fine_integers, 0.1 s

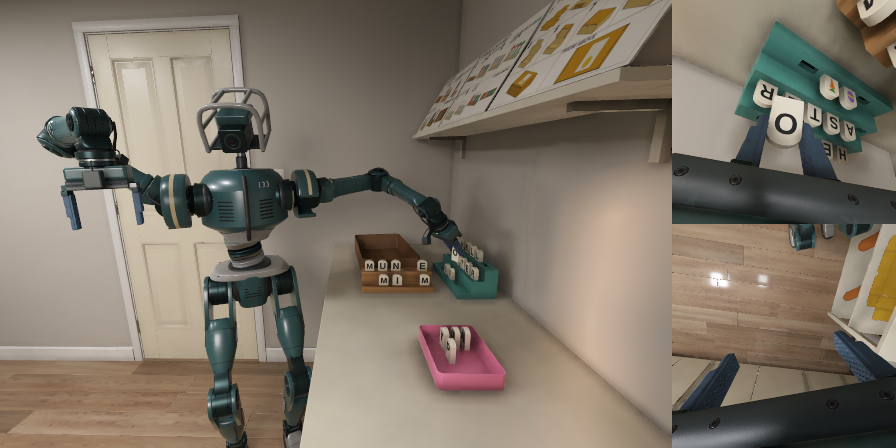R 372 -303 1187, 0 0 -100, 0 100 0, 110. L 292 714 972, 0 60 -80, -100 0 0, 35. Base. Camera 1163 -29 1315, -93 30 -21, 32 95 -2
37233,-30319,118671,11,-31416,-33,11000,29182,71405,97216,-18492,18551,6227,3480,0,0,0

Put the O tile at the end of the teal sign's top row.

37239,-30313,118672,11,-31413,-24,11000,30422,77222,97415,-16358,20003,5393,2483,-1,-3,-3
